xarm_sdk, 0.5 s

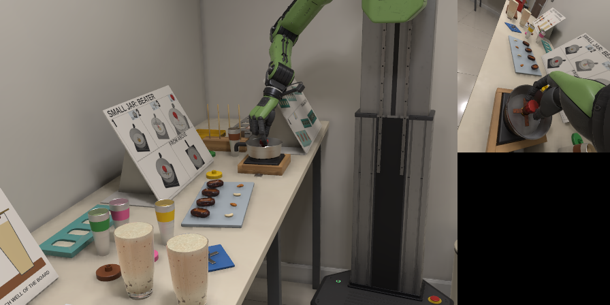R 281 -348 94, 0 0 -100, 93 -36 0, 2, tips -2 35 125, 31 60 125, 7 44 71, -10 41 62. Base. Camera 1714 226 510, -86 -42 -28, -43 90 -5
arm.set_servo_cartesian([281.0, -348.3, 93.8, -180.0, -0.1, 69.1])
arm.set_gripper_position(22)
arm.move_thumb(-1.6, 34.9, 124.5)
arm.move_index(31.1, 60.4, 125.0)
arm.move_middle(6.7, 44.3, 70.5)
arm.move_ring(-9.9, 41.4, 62.1)
base.move(0.0, 0.0, 0.0)

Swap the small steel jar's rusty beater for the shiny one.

arm.set_servo_cartesian([281.8, -348.6, 93.2, -180.0, -0.2, 69.2])
arm.set_gripper_position(152)
arm.move_thumb(16.4, 26.0, 123.7)
arm.move_index(14.5, 70.5, 125.1)
arm.move_middle(6.7, 44.3, 70.6)
arm.move_ring(-9.9, 41.4, 62.2)
